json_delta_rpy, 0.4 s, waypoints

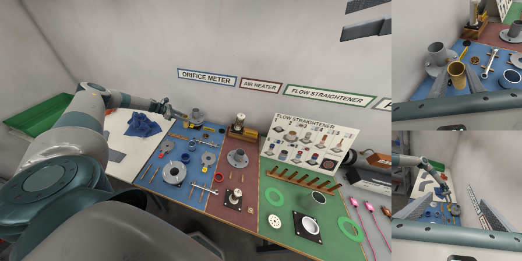R 594 -42 738, 11 92 -37, 97 -2 23, 128. L 710 499 146, 60 -56 -57, -69 -72 -1, 42. Base. Camera 125 45 768, 59 37 -72, 53 -85 0

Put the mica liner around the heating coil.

{"right": {"position": {"x": 0.7, "y": -0.4, "z": -0.3}}, "left": {"position": {"x": -32.1, "y": -57.4, "z": 67.7}, "rotation": {"roll": -0.3, "pitch": -0.2, "yaw": -5.6}, "grip": 0.30}, "base": {"forward": -0.1, "left": 0.1, "turn_left": 0.0}}
